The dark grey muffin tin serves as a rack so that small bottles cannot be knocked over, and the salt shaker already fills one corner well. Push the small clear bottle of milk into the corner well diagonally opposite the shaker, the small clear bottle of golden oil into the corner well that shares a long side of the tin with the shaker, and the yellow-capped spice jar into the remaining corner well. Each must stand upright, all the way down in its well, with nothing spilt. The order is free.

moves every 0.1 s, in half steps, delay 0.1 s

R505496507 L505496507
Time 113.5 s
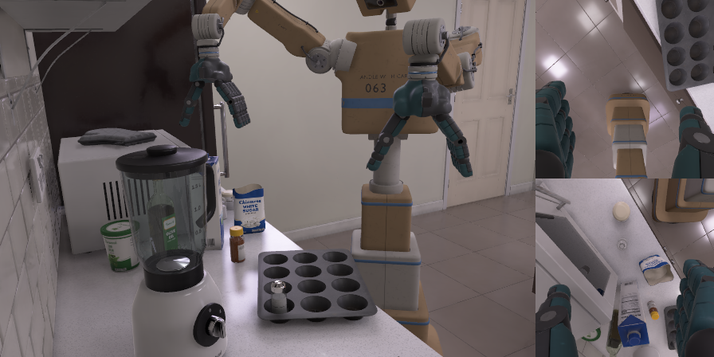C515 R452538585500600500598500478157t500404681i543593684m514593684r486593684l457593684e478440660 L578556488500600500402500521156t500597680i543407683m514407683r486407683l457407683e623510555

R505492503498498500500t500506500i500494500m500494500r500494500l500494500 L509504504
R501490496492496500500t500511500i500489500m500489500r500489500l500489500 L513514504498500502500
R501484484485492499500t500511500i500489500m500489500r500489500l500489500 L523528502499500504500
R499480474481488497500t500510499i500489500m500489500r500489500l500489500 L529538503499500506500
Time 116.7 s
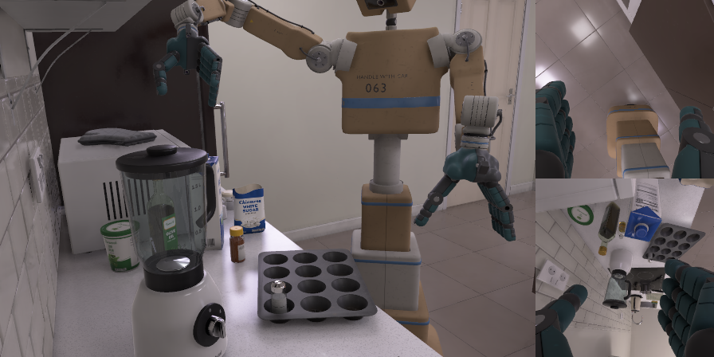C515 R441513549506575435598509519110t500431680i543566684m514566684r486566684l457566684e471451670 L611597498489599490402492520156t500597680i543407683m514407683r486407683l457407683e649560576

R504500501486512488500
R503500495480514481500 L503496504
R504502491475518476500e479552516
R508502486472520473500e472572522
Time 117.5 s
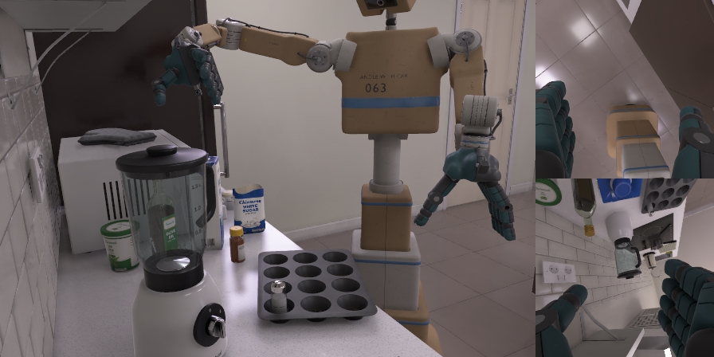C515 R441515538509547412597476497110t500431680i543566684m514566684r486566684l457566684e463471676 L611597498489599490402492520156t500597680i543407683m514407683r486407683l457407683e650560576

R525486479469514465500
R523484483474510468500
R520484488479508474500
R517486493482506481500
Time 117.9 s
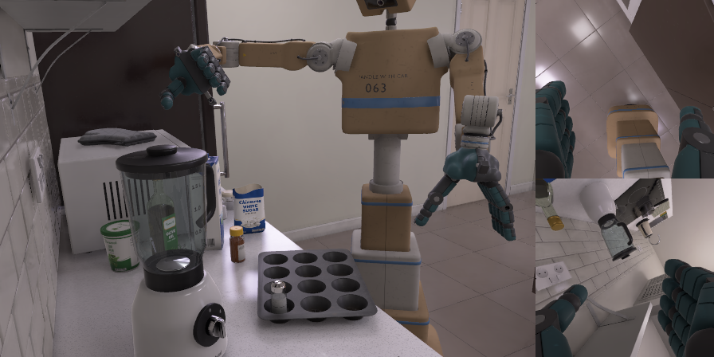C515 R445513532509526404587451495110t500431680i543566684m514566684r486566684l457566684e460489677 L611597498489599490402492520156t500597680i543407683m514407683r486407683l457407683e650560576

R512488500490502490500
R507492507495500497500
hold
hold
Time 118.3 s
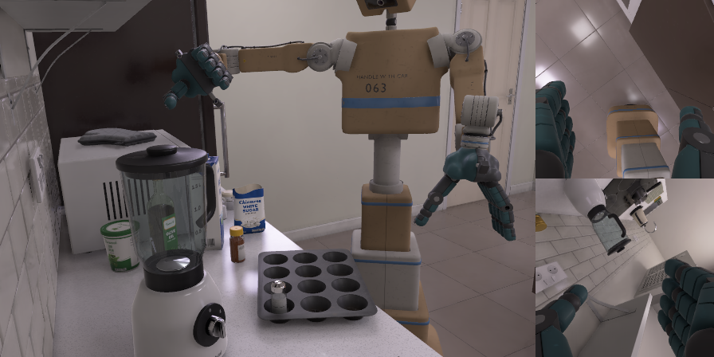C515 R446512529508519402584445496110t500431680i543566684m514566684r486566684l457566684e459496676 L611597498489599490402492520156t500597680i543407683m514407683r486407683l457407683e650560576

hold
hold
R504494509497502494500t500502500i500498500m500498500r500498500l500498500
R503496506494504489500t500508500i500492500m500492500r500492500l500492500
R503498504489504486500t500512500i500488500m500488500r500488500l500488500
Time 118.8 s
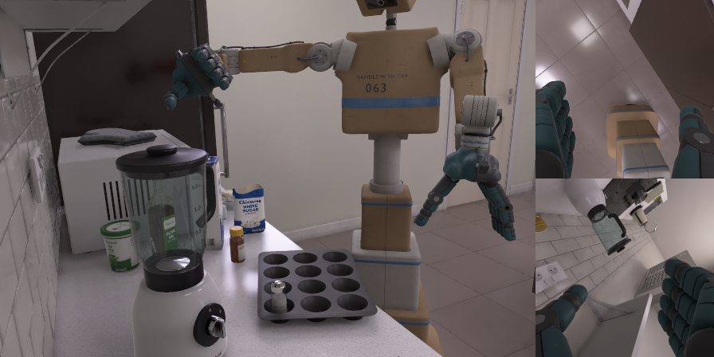C515 R446512529508518402583444496110t500431680i543566684m514566684r486566684l457566684e460496676 L611597498489599490402491520156t500597680i543407683m514407683r486407683l457407683e650560576

R502500502486506482500t500512500i500488500m500488500r500488500l500488500
R502500498483510477500t500512500i500488500m500488500r500488500l500488500
R501500496481512473500t500512500i500489500m500489500r500489500l500489500
R499500496478512472500t500503500i500499500m500499500r500499500l500499500
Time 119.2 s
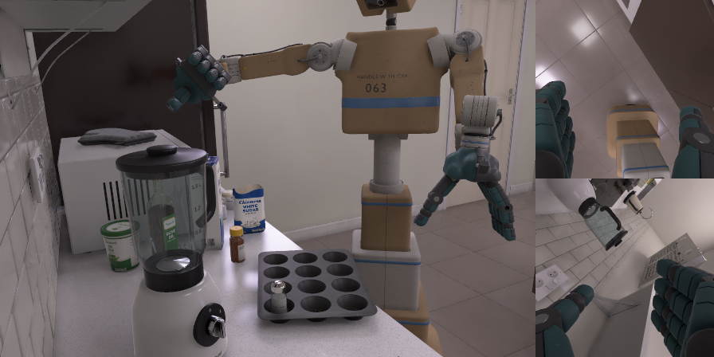C515 R446513527504508400574433498086t500441680i543553684m514553684r486553684l457553684e460506675 L611597498489599490402492520156t500597680i543407683m514407683r486407683l457407683e649560576

R499502494478512472500t500513499i500495500m500495500r500495500l500495500
R499500494478514472500t500503500i500497500m500497500r500497500l500497500
R499500494480514471500t500507500
R497502494480514471500t500517497i500491499m500491499r500491499l500491499
